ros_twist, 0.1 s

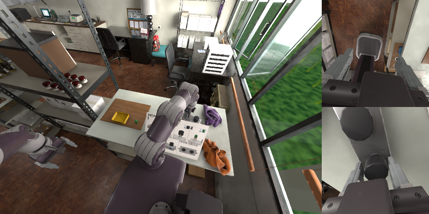R -60 -670 75, 0 1 -100, 34 94 1, 55. L 459 -34 313, 0 0 -100, 0 -100 0, 94. Base. Head -69 52. Camera -32 -74 874, 22 -58 -79, -93 -36 0

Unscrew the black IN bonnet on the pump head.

right_twist: {linear: {x: 0.000, y: 0.000, z: 0.000}, angular: {x: 0.01, y: -0.01, z: -2.09}}
right_gripper: {position: 0.055}
left_twist: {linear: {x: 0.000, y: 0.000, z: 0.000}, angular: {x: 0.00, y: 0.00, z: 0.00}}
left_gripper: {position: 0.094}
cmd_vel: {linear: {x: 0.000, y: 0.000}, angular: {z: 0.00}}
head: {pan: 0.00, tilt: 0.00}
